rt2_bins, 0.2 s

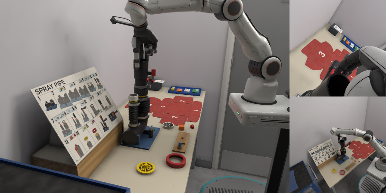R 680 71 380, 0 1 -100, -15 -99 -1, 87, tips 22 12 177, 34 121 178, 9 121 177, -14 57 86, -31 56 78. Base. Camera 526 1194 586, 11 -94 -32, -99 -12 1

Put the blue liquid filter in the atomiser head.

0 128 128 135 128 128 128 92 128 128 128 128 128 128 128 128 128 128 128 130 128 128 130 128 128 128
